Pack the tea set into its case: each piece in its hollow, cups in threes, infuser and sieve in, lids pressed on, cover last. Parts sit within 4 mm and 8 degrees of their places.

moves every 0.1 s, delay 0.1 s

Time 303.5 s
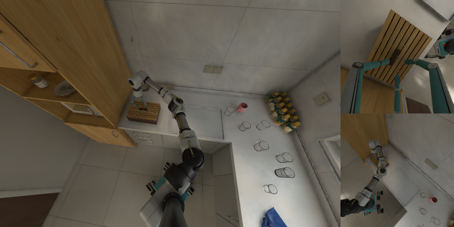C559 R432717404496600495485494401051t500467700i527515699m473516699e511666365 E454559

R500488498
hold
hold
hold
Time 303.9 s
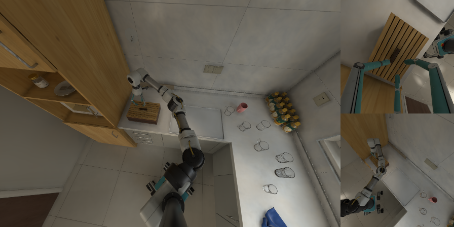C559 R432714404496600494485494401050t500469700i527515699m473516699e510664365 E454559

hold
hold
hold
hold
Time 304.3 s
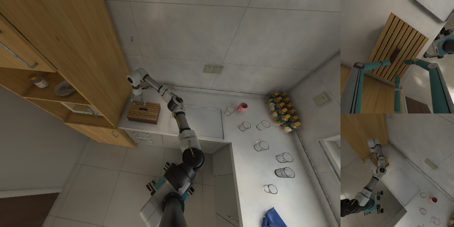C559 R432714404496600494485494401050t500469700i527515699m473516699e510664365 E454559

hold
hold
hold
hold
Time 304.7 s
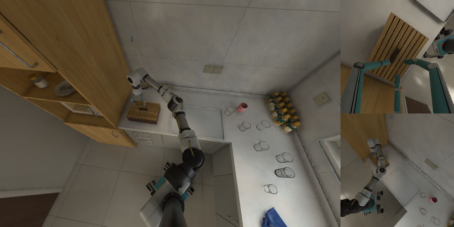C559 R432714404496600494485494401050t500469700i527515699m473516699e510664365 E454559

done
